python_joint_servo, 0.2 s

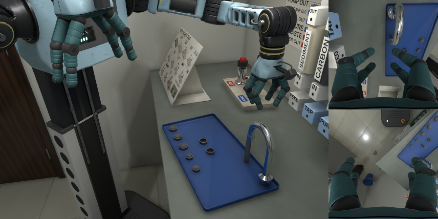R joints -21 134 46 120 -47 83 143, 366 -188 444, 0 0 -100, 0 100 0, 112, tips 19 -66 131, 19 66 131, -19 66 131, -19 -66 131. L joints 70 40 -71 83 -106 94 -88, 540 224 221, 0 1 -100, -60 -80 0, 34, tips 18 25 131, 19 -25 131, -19 -25 131, -19 25 131. Torso joints 830. Base. Camera 717 -435 586, -56 66 -51, 79 61 -7
right.servo_j([-0.372, 2.341, 0.809, 2.089, -0.819, 1.451, 2.496])
right.gripper.move(0.112)
right.move_thumb(0.019, -0.066, 0.131)
right.move_index(0.019, 0.066, 0.131)
right.move_middle(-0.019, 0.066, 0.131)
right.move_ring(-0.019, -0.066, 0.131)
left.servo_j([1.222, 0.707, -1.234, 1.446, -1.849, 1.644, -1.535])
left.gripper.move(0.034)
left.move_thumb(0.018, 0.025, 0.131)
left.move_index(0.019, -0.025, 0.131)
left.move_middle(-0.019, -0.025, 0.131)
left.move_ring(-0.019, 0.025, 0.131)
torso.move(0.830)
base.move(0.000, 0.000, 0.000)

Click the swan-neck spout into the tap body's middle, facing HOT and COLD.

right.servo_j([-0.371, 2.341, 0.810, 2.090, -0.818, 1.451, 2.497])
left.servo_j([1.249, 0.513, -1.263, 1.276, -1.887, 1.623, -1.503])
